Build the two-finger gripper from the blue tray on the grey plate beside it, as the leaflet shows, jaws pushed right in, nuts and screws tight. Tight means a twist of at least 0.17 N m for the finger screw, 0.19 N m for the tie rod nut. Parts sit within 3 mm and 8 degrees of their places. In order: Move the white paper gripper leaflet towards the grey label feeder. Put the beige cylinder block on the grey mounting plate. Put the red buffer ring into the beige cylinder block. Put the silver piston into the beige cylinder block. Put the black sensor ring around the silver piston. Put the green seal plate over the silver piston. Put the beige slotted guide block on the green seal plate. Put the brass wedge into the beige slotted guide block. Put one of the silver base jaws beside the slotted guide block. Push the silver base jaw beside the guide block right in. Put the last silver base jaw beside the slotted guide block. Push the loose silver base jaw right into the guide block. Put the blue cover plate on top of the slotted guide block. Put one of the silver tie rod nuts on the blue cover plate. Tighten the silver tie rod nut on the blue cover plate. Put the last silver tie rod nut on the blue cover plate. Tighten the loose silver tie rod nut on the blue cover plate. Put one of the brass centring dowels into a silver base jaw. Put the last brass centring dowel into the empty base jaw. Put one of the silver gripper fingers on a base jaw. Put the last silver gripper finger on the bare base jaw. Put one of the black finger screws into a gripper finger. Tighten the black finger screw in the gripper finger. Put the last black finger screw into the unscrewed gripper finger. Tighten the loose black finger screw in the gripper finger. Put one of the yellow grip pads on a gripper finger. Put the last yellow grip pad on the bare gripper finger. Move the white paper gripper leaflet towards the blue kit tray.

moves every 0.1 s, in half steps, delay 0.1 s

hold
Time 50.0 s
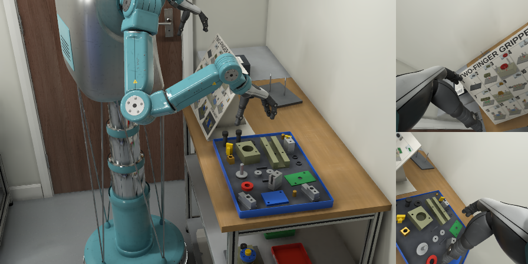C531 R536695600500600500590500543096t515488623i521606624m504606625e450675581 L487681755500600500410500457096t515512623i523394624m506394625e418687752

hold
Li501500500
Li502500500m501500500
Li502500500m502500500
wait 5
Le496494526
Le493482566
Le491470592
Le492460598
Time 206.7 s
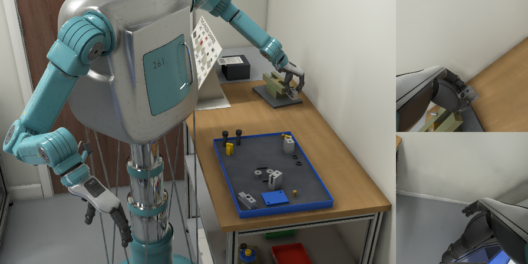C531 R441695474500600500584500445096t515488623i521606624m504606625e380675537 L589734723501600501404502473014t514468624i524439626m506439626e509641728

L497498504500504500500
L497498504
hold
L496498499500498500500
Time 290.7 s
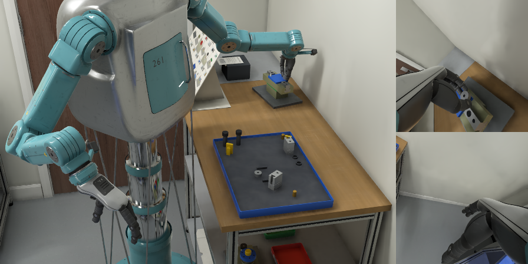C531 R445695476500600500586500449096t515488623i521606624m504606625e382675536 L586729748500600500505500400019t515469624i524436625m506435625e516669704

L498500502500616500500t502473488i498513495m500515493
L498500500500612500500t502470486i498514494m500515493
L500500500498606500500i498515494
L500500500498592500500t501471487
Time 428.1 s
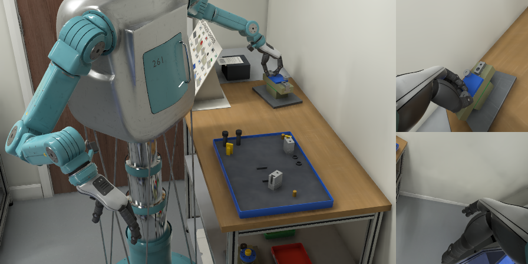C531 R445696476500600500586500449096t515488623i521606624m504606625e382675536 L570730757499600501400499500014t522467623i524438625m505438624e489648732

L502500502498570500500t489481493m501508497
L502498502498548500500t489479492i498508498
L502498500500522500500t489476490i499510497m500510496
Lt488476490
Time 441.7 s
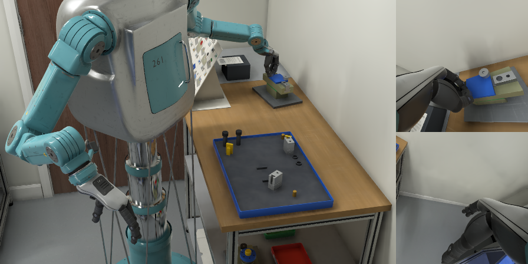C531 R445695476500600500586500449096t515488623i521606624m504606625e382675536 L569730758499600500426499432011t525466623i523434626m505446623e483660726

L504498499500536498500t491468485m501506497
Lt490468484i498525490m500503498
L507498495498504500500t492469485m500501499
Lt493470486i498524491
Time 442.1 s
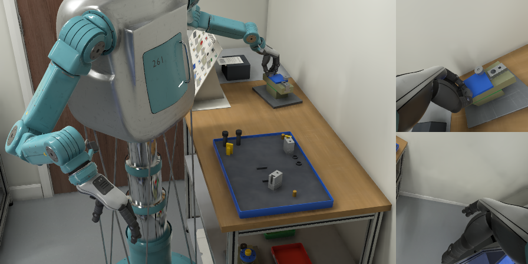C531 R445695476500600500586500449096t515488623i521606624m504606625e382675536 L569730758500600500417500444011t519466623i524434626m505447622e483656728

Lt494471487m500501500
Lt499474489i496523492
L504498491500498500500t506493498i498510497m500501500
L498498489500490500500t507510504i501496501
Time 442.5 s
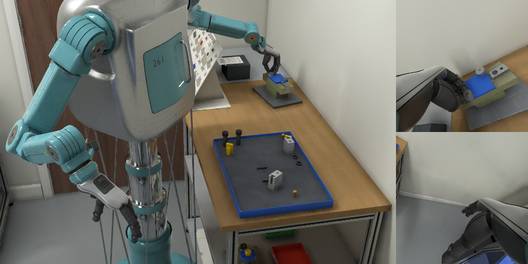C531 R445695476500600500586500449096t515488623i521606624m504606625e382675536 L570729759500600500417500444000t507452618i523439625m506443624e483656728

L496500491498478500500t506513505i501494501m500503498
L496504491498464502500t506512504i501494501m500502498
L500504492498456502500t506512503i500496500m500499499
L500502492500456500500t505512503i500496500m500498499
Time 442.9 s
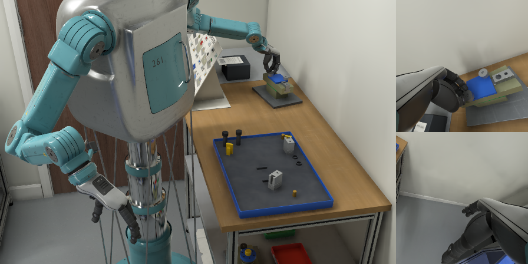C531 R445695476500600500586500449096t515488623i521606624m504606625e382675536 L569728758500600500431500427005t508459620i525432626m506444623e484661725

L500498492500460500500t507517504i500496499m500490501
L501490494500466500500t507518504i499499499m500487502
L502478490500478500500t506514503i499501500m501487503e507502497
L500470480500496500500t501503501m501495502
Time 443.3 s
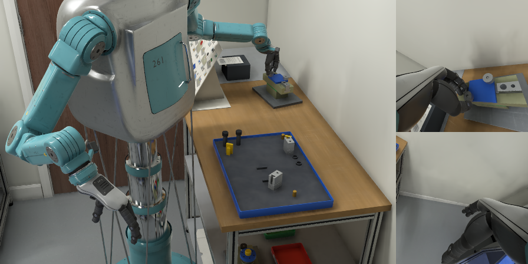C531 R445695476500600500586500449096t515488623i521606624m504606625e382675536 L570726757500600500450500414032t516478624i524430625m506431625e486665722

L499476451500518500500t499498500i500502500m500500501
L499492412500538502500t498496500m500502500
L500506384500550502500
L498512373498552500500e472500499
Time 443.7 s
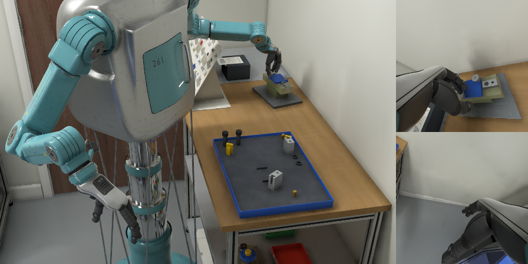C531 R445695476500600500586500449096t515488623i521606624m504606625e382675536 L570723744500600501435500424029t515476625i524432625m506431625e482664722

L499514371498548500500e482500499
L499516371498546502500
L501516372498542502500
L501516370498538500500
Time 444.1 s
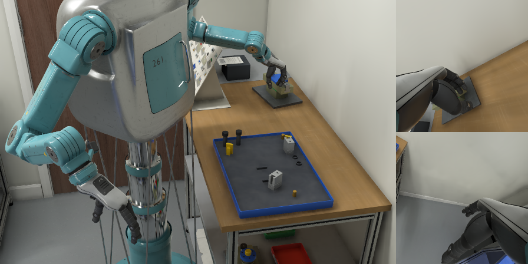C531 R445695476500600500586500449096t515488623i521606624m504606625e382675536 L570726713499600500411500454029t515475625i524432625m506431625e478665721

L501516372498536500500
L501518372498532500500
L501518372498528500500e528528471
L501520372498524500500
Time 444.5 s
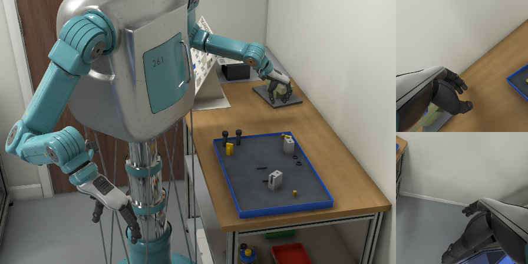C531 R445695476500600500586500449096t515488623i521606624m504606625e382675536 L570730686500600500403500476029t515475625i524432625m506431625e482671715

L500520376500522500500
L499520382500518500500
L500522404498512500500
L499526441498508502500
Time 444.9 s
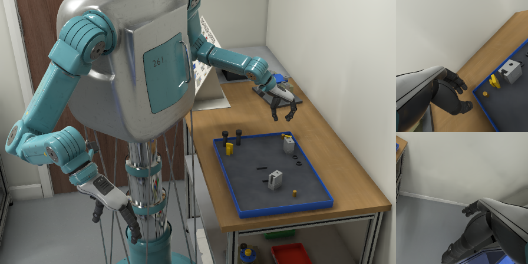C531 R445695476500600500586500449096t515488623i521606624m504606625e382675536 L570733664500600500401500488029t515475625i524432625m506431625e487678707

L499524473
L500514492
L500504498
hold
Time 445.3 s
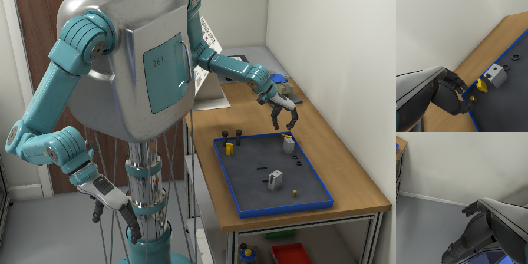C531 R445695476500600500586500449096t515488623i521606624m504606625e382675536 L570737658499600500400499491029t515475625i524432625m506431625e488681701

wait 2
L500518500500500498500t500497500i500503500m500503500
L500538498t500495499m500502499
L500542498t501484496i499508498m500507498
L502534498t500496499i500502499m500502499
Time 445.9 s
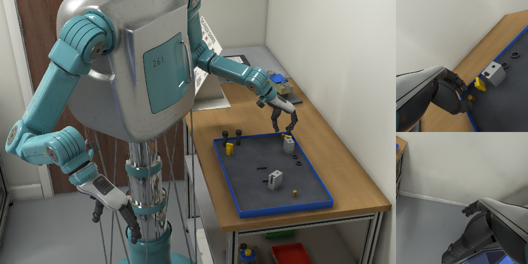C531 R445695476500600500586500449096t515488623i521606624m504606625e382675536 L570742658500600500400500491022t515471624i524435625m506434625e488682699

L502520500t501491498i499505499m500505499
L500508500t499507502i501497501m500498501
hold
hold
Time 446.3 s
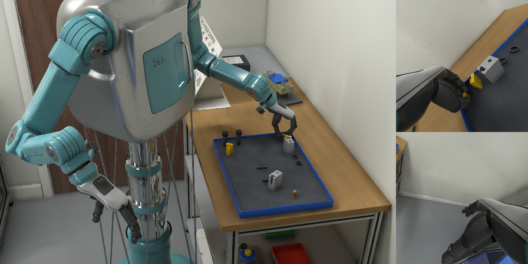C531 R445695476500600500586500449096t515488623i521606624m504606625e382675536 L570746658500600500400500491011t516464623i523438624m506437624e488683698

hold
Lt500495500i500504500m500504500
hold
Lt500495500i500505500m500504500
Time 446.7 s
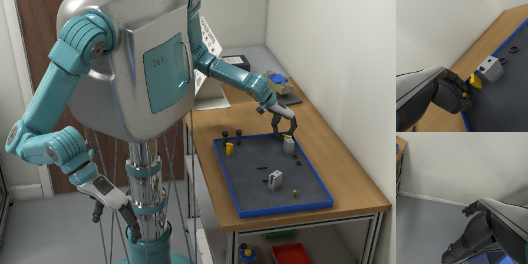C531 R445695476500600500586500449096t515488623i521606624m504606625e382675536 L570746658500600500400500491016t515468624i524437625m506437625e488683698

Lt500496500i500504500m500504500
Lt500496500i500504500m500504500
Lt500496500i500505500m500504500
Lt500495500i499505500m500504500
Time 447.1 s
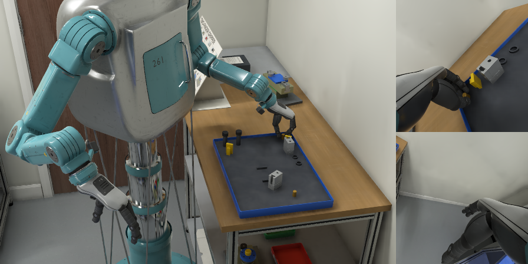C531 R445695476500600500586500449096t515488623i521606624m504606625e382675536 L570746658500600500400500491007t515464625i524442625m506442625e488683698

Lt500498499i499501500m500501500
Lt501494498i499501499m500502499
Lt501490496i499503498m500503498
L501488504i499505498m500504498
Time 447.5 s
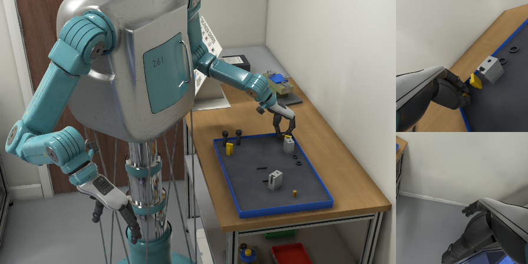C531 R445695476500600500586500449096t515488623i521606624m504606625e382675536 L570746658500600500400500491005t515462624i524443626m506443625e488683698

L504466509t501490497i499506498m500505498e506490520
L516454532500496500500e512482531
L532454565500490500500m499505498e516474542
L543456592500488500500
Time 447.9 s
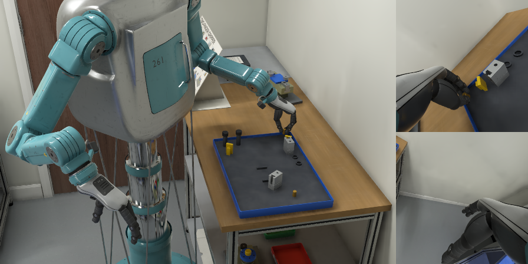C531 R445695476500600500586500449096t515488623i521606624m504606625e382675536 L573739663500600500401500489003t515461624i524443625m507443625e490679704

L545456605500488500500
L542458610500486500500
L537460611500486500500
L529464614502486500500
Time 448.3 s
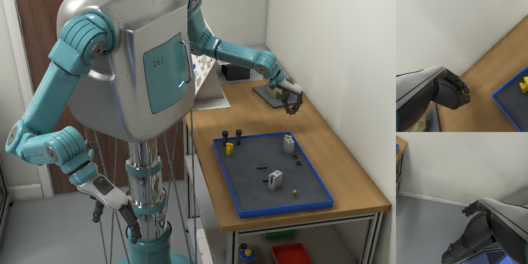C531 R445695476500600500586500449096t515488623i521606624m504606625e382675536 L581730685500600500402500479003t515461624i524443625m506444625e493671714

L522468616502486500500
L516470617500484498500e498456540
L507472620500484498500e493458537
L499476620502486500500
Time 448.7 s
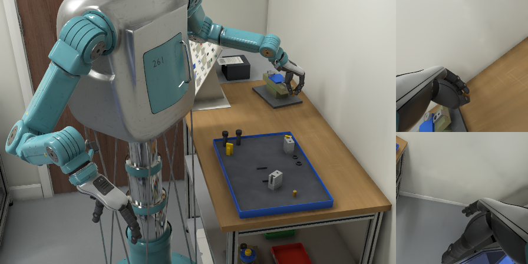C531 R445695476500600500586500449096t515488623i521606624m504606625e382675536 L586724706500600500405500470003t515461624i524443625m506444625e493664721

L493482621502486500500
L484486621500484500500
L476490622500484500500
L469494618502486500500
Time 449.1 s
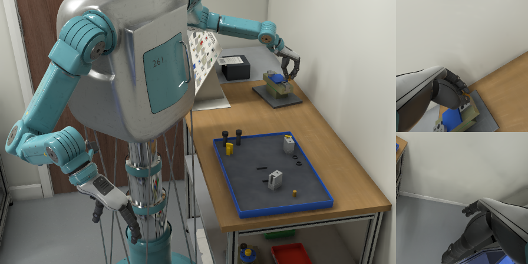C531 R445695476500600500586500449096t515488623i521606624m504606625e382675536 L583719735500600500409500459003t515461624i524443625m506444625e489656728

L461498617502486500500
L459504608500486500500
L461514596500488500500
L470526570502492500500
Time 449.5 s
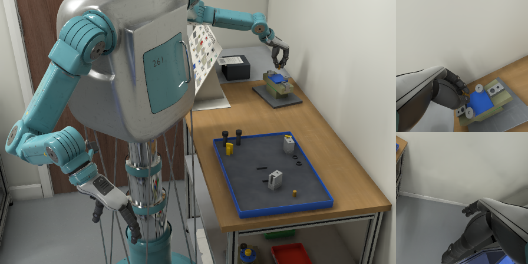C531 R445695476500600500586500449096t515488623i521606624m504606625e382675536 L575720759500600499414500450003t515461624i524443625m506444625e486652730

L485536534
L497534507502498500500
L500518500
hold
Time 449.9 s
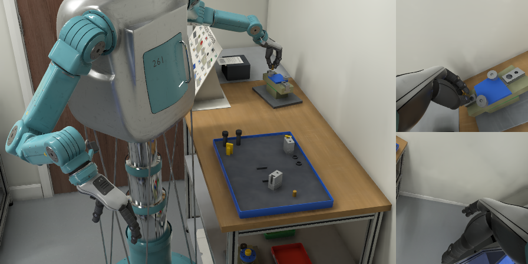C531 R445695476500600500586500449096t515488623i521606624m504606625e382675536 L573726765500600500415500447003t515461624i524443625m506444625e488654729

hold
hold
Lt500491497
L500504498501500496500
L499510496502500492500
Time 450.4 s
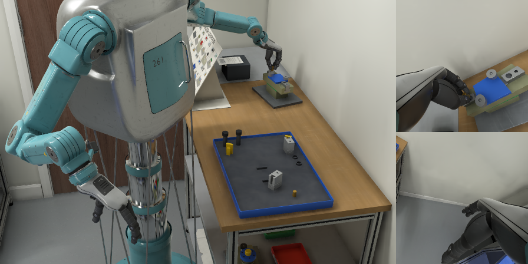C531 R445695476500600500586500449096t515488623i521606624m504606625e382675536 L572726765500600501415501447003t515461624i524443625m506444625e487655729

L497512493502500492500
L499510496
L500510498
L500508500
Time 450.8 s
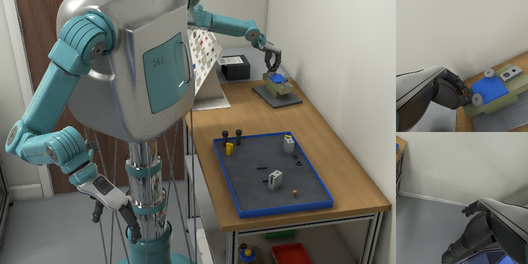C531 R445695476500600500586500449096t515488623i521606624m504606625e382675536 L572728765505600501415505447003t515461624i524443625m506444625e486657728

L498508500
L498510500
hold
hold
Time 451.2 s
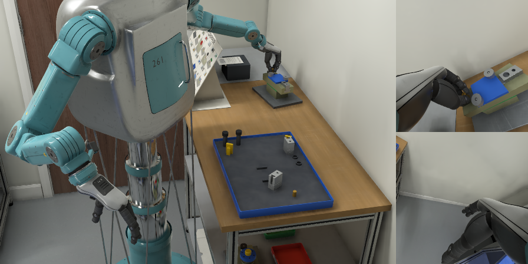C531 R445695476500600500586500449096t515488623i521606624m504606625e382675536 L572729765505600502415505447002t514461624i524444625m506444625e486657727

hold
L500500500
L500494500
L500494500
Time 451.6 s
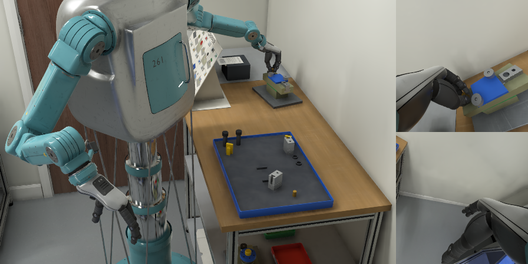C531 R445695476500600500586500449096t515488623i521606624m504606625e382675536 L572728765505600501415505447002t514461624i524444625m506444625e486657728

Lt501493498
hold
hold
hold
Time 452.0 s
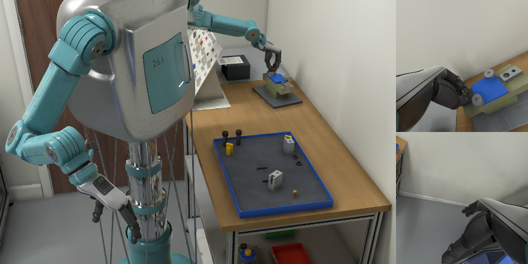C531 R445695476500600500586500449096t515488623i521606624m504606625e382675536 L572728765505600501415505447003t514461624i524444625m506444625e485656728

L500500500506500503500
L502500500511500506500
L502504498507500505500
L500506500
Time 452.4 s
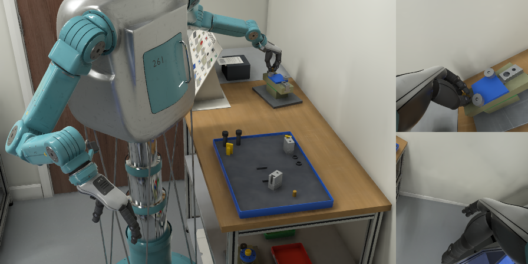C531 R445695476500600500586500449096t515488623i521606624m504606625e382675536 L572728765502600506415505448003t514461624i524444625m506444625e486657727

L500508500
L500508500e504498501
L500506500e504496503
hold
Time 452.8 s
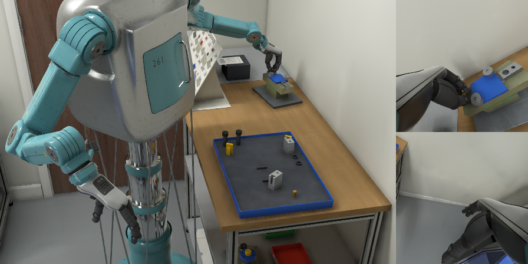C531 R445695476500600500586500449096t515488623i521606624m504606625e382675536 L572729765501600506415504448003t514461624i524444625m506444625e487657727

hold
hold
Lt501496499i499502499m500502499
Lt499500500i500501500m500501500
Lt500501500i500499500m500499500
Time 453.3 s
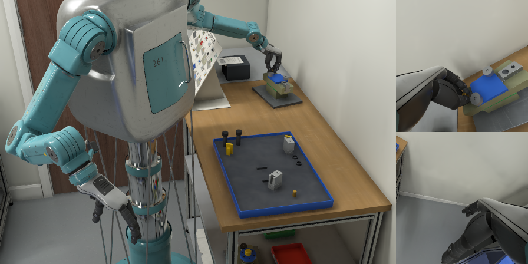C531 R445695476500600500586500449096t515488623i521606624m504606625e382675536 L572730765501600506415504448003t514462624i524444625m506444625e487657727

Lt500502500i500498500m500498500
Lt500502500i500497500m500497500
Lt500503500i500497500m500497500
Lt501507500i500493500m500492500
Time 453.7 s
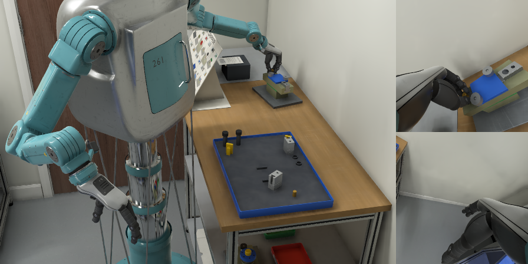C531 R445695476500600500586500449096t515488623i521606624m504606625e382675536 L572730765501600506415504448008t514464624i524441625m506441625e487657727

Lt501507500m500494500
hold
Lm501499500
hold
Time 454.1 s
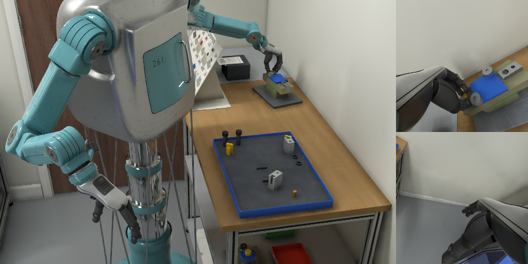C531 R445695476500600500586500449096t515488623i521606624m504606625e382675536 L572730765501600506415504448022t515471624i524435625m506435625e487657727

hold
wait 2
L500486500
L500460498
L499450473500508500500
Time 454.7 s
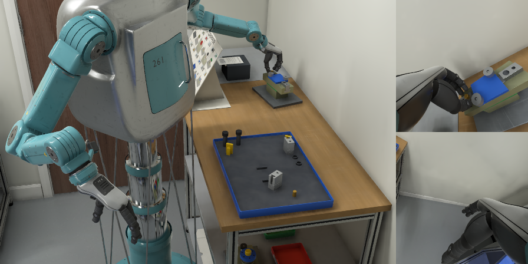C531 R445695476500600500586500449096t515488623i521606624m504606625e382675536 L572726765501600506415504448022t515471624i524434625m507434625e485655728

L497462430500520500500
L496482395500528502500
L497496379500532502500
L496504373498534502500
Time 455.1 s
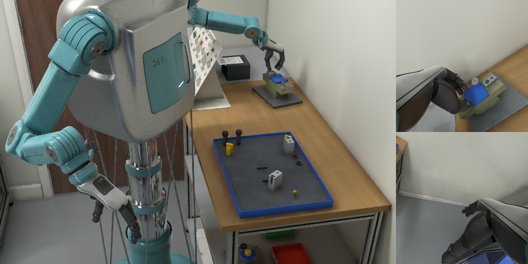C531 R445695476500600500586500449096t515488623i521606624m504606625e382675536 L572721746502600506407504464022t515471624i524434625m507434625e478655729

L495508369498534500500
L495508369498534500500
L497508369498532502500e503510494
L497508369498532502500
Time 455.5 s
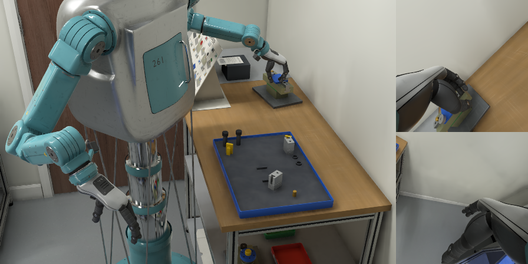C531 R445695476500600500586500449096t515488623i521606624m504606625e382675536 L571722721503600505401504484022t515471624i524434625m507434625e476658727

L497508371498530502500
L497510371496528501500
L497508371498528502500
L497508371498526502500
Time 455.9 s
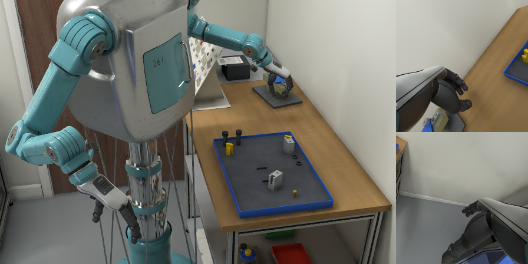C531 R445695476500600500586500449096t515488623i521606624m504606625e382675536 L570724690503600503400503508022t515471624i524434625m507434625e481663723

L496508373498524502500
L496510373498524502500
L497510371498524502500
L497510371498522502500
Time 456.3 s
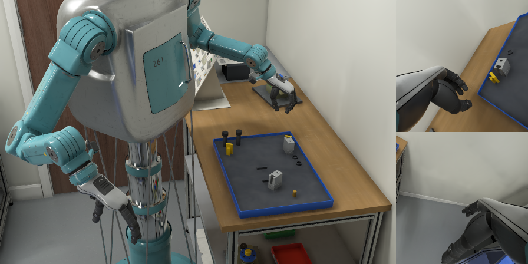C531 R445695476500600500586500449096t515488623i521606624m504606625e382675536 L570726667503600502403502523022t515471624i524434625m507434625e486670717

L497510371498520500500
L497510371498518500500
L497510371498518502500
L496510373500518502500
